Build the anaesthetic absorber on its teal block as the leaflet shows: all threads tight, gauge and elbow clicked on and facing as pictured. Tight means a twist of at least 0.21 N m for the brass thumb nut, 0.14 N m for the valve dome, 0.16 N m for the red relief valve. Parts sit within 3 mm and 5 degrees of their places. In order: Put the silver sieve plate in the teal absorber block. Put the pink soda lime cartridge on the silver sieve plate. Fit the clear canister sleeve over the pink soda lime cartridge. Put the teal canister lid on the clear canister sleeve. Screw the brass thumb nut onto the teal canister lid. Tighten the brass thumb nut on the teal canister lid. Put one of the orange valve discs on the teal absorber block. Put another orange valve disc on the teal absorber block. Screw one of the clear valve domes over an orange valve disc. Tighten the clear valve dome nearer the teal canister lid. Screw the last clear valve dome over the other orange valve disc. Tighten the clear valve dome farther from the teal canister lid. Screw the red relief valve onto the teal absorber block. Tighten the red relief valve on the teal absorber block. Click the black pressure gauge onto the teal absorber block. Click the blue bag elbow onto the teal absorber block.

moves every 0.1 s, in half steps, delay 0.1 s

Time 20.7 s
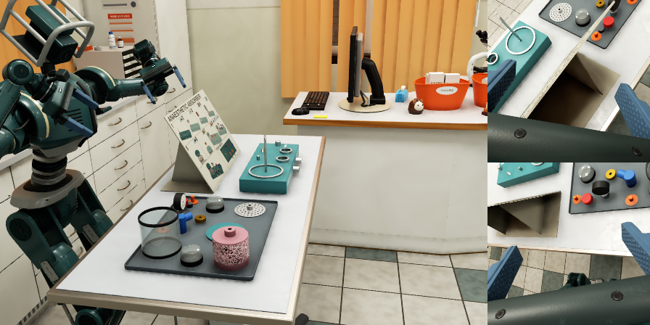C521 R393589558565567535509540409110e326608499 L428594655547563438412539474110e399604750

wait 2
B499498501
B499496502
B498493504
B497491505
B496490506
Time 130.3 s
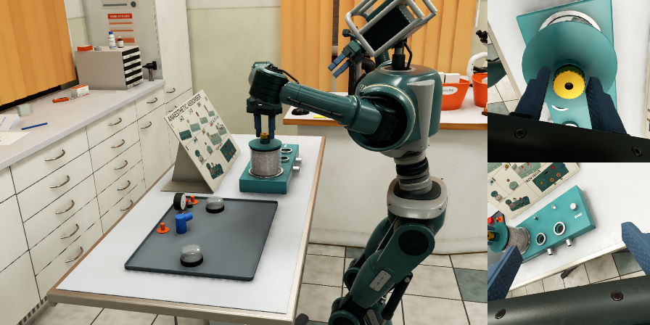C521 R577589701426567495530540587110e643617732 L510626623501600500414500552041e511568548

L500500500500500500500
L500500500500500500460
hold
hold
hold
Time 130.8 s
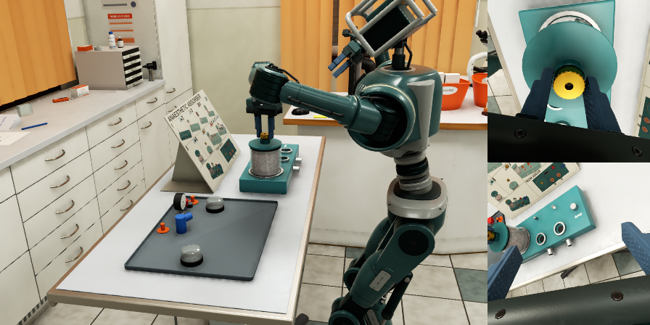C521 R577589701426567495530540587110e643617732 L510626623500600500414500551029e511568548

hold
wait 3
L501500498500544500500
L501500498500588500500
L500500500500602500500
L500500500501602498500
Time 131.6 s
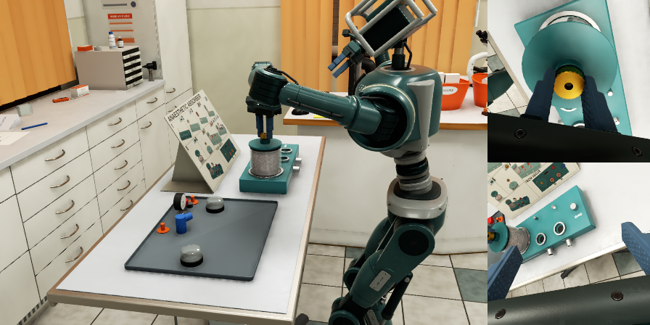C521 R577589701426567495530540587110e643617732 L510626623500600500451500587029e510571548

L500500500501604498500e496512499
L500500500501604498500
L500500500501602498500
L500500500501602498500
L500500500501604498500
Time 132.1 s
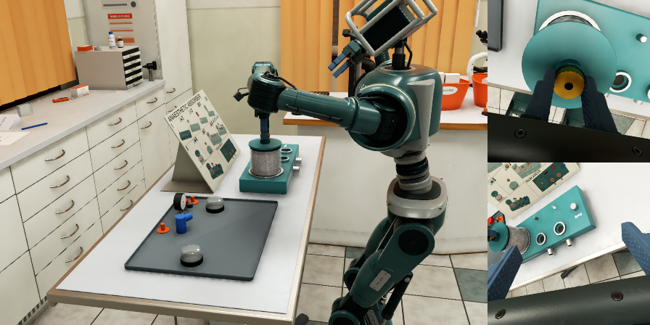C521 R577589701426567495530540587110e643618732 L510626623500600500545501589029e509575548

L500500500503604497500
L502500501503602497500e498508499
L502500501501602498500
L502500501501604498500
L502500501501604496500
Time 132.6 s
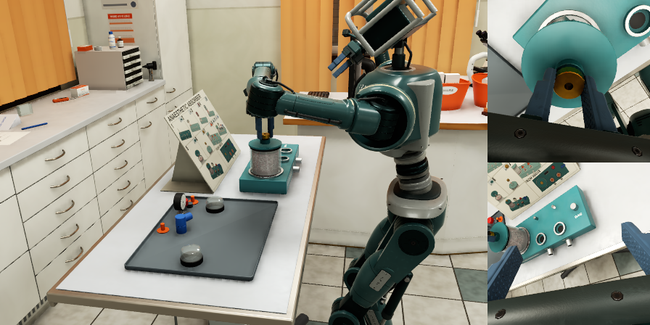C521 R577589701426567495530539587110e643618732 L510627623499600500599501513029e508578548

L502500501501604496500
L502500501501604496500
L502500501501604496500
L502500501500604497500
L502500501500604497500e499506502
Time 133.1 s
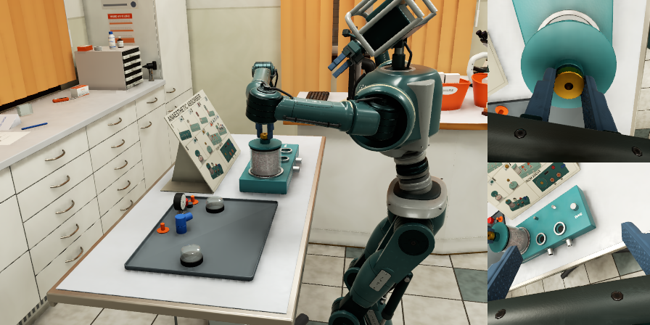C521 R577589701426567495530539587110e643617732 L510627623499600500565501424029e508582549

L503500500500604497500
L503500500500602497500
L503500500500602497500
L503500500500604497500
L503500500500604497500
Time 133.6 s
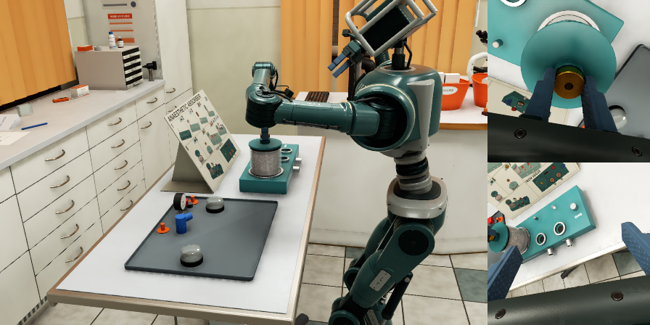C521 R577589701426567495530540587110e643618732 L510627623499600500483500401029e507584549

L503500500500604497500
L503500500500604497500e499506504
L503500500500604497500
L503500500500596497500
L501500498500560497500
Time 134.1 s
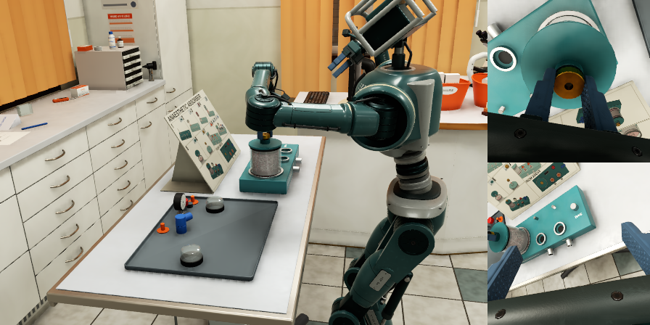C521 R577589701426567495530540587110e643618732 L510627623499600501409500459029e507587549

hold
hold
hold
L501500498498500499512
hold
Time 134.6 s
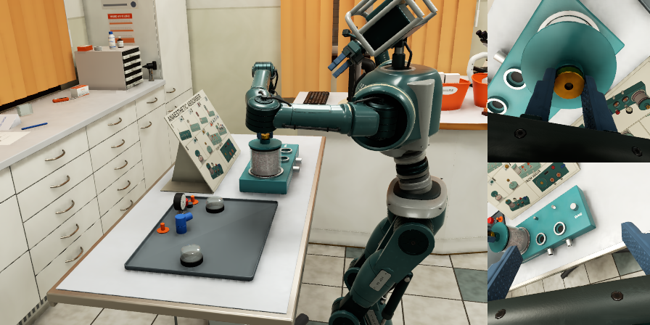C521 R577589701426567495530540587110e643618732 L510627623499600500403499475034e507587549

L500500500500500497500
hold
L502500501500476500500
L502500501500434500500
L500500500500404500500e502486501
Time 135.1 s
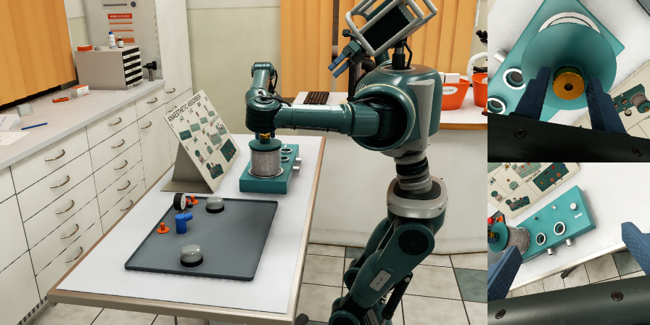C521 R577589701426567495530540587110e643618732 L510627623500600500411500454041e507587550

L498500499497396500500
L498500499499396502500
L500500500500394500500
L500500500500394500500
L500500500499394502500
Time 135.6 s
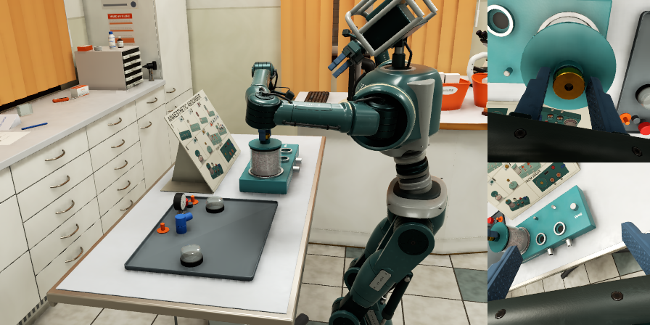C521 R577589701426567495530540587110e643618732 L510627623500600500481500402041e507584549

L500500500499396502500e503484500
L502500501500396500500
L500498500500394500500
L500500500500394500500
L500500500499394502500
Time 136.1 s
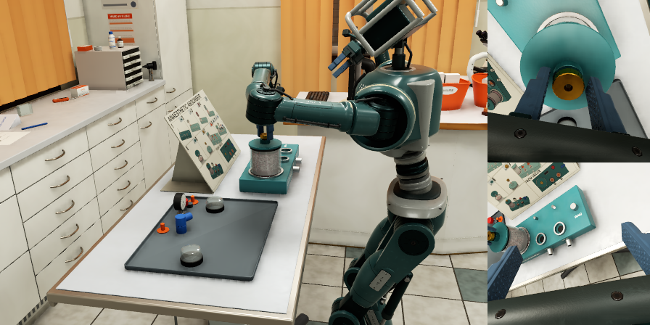C521 R577589701426567495530539587110e643617732 L510627623500600500572500431041e508581549

L500500500499396502500
L500500500500396500500e503486500
L500500500500394500500
L500500500499394502500
L500500500499396502500
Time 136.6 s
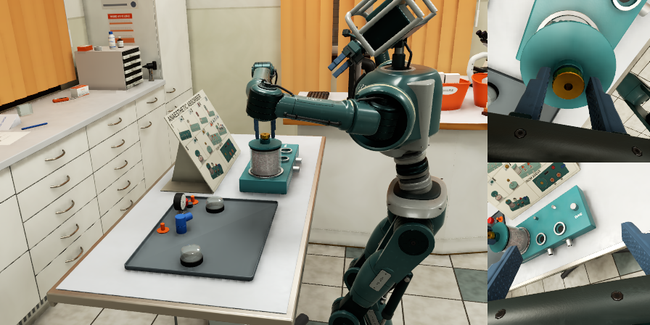C521 R577589701426567495530540587110e643618732 L510627623500600500594500533041e508578548

L500500500500396500500
L500500500500394500500e504482498
L500500500497394500500
L500498500497394500500
L500500500499394502500
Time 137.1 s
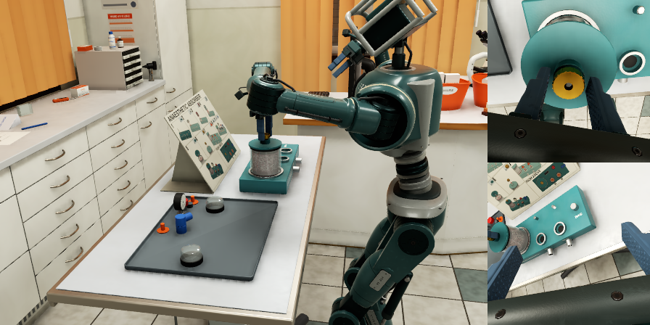C521 R577589701426567495530540587110e643618732 L510627623500600500533500594041e509574548

L500500500500396500500
L500500500500396500500
L500500500499394502500e507478501
L500500500499394502500
L500498500499396502500
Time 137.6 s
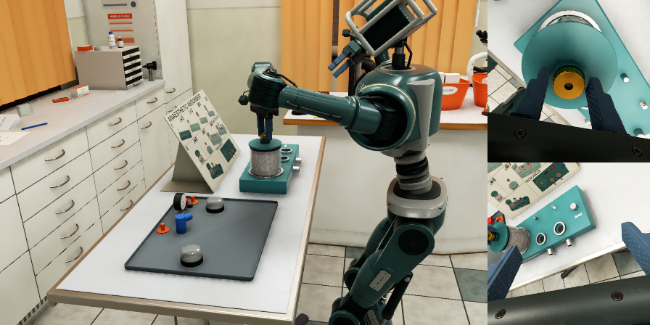C521 R577589701426567495530540587110e643618732 L510627623500600500431500572041e511569548

L500500500500420500500
L500500500500460500500
L500500500
hold
L500500500500502500460
